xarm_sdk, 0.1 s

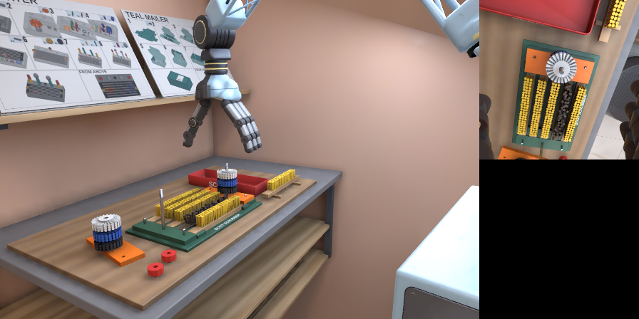R 748 -92 192, -2 0 -100, -95 -32 2, 152, tips 0 -98 173, 30 95 176, 0 95 176, -30 95 176. Camera 67 575 376, 66 -72 -24, -74 -67 -2
arm.set_servo_cartesian([747.8, -92.3, 192.1, 179.0, 0.4, -71.1])
arm.set_gripper_position(850)
arm.move_thumb(0.0, -97.8, 173.1)
arm.move_index(30.3, 95.5, 175.6)
arm.move_middle(0.0, 95.3, 175.6)
arm.move_ring(-30.3, 95.2, 175.7)

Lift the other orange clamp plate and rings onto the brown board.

arm.set_servo_cartesian([747.6, -109.9, 167.7, 179.0, -0.2, -79.8])
arm.move_thumb(0.0, -97.7, 173.1)
arm.move_index(30.3, 94.7, 175.6)
arm.move_middle(0.0, 96.2, 175.2)
arm.move_ring(-30.3, 95.6, 175.6)
